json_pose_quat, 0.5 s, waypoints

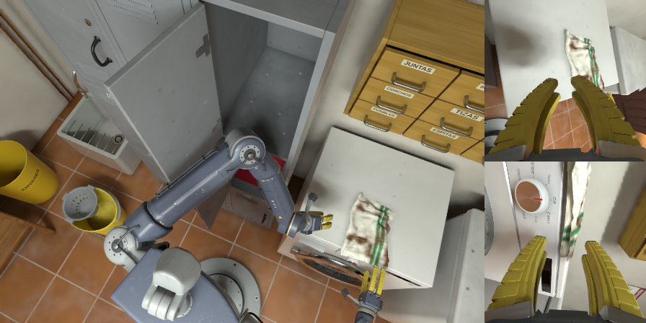R 530 -491 845, 96 22 -18, 18 4 98, 66. L 552 -207 976, 59 -42 -69, 11 -80 59, 22. Camera 131 -128 2229, 31 25 -92, 60 -80 -1
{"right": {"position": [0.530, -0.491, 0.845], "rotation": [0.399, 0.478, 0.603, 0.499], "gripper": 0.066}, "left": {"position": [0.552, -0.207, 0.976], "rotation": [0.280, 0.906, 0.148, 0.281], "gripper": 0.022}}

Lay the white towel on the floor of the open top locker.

{"right": {"position": [0.556, -0.484, 0.848], "rotation": [0.386, 0.493, 0.615, 0.480], "gripper": 0.065}, "left": {"gripper": 0.020}}
